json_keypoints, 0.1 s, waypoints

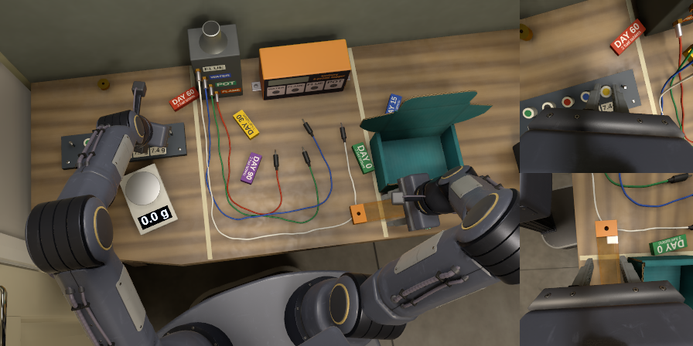R 229 -362 876, 13 33 -93, 98 -16 9, 48. L 573 83 880, 30 -19 -93, -53 -85 0, 21. Base. Camera 109 -14 1965, 26 -9 -96, -32 -95 0
{"right": {"points": [212.4, -401.7, 988.5, 194.9, -356.8, 873.4, 262.2, -367.4, 879.4]}, "left": {"points": [536.7, 106.1, 992.5, 562.0, 65.9, 880.4, 583.7, 100.2, 880.3]}, "base": [0.0, 0.0, 0.000]}

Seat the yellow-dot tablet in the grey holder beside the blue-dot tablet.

{"right": {"points": [213.5, -401.5, 986.9, 196.0, -356.6, 871.8, 263.3, -367.2, 877.7]}, "left": {"points": [537.0, 106.6, 984.9, 562.9, 67.2, 872.8, 583.4, 99.8, 872.8]}, "base": [0.5, 0.1, 0.001]}
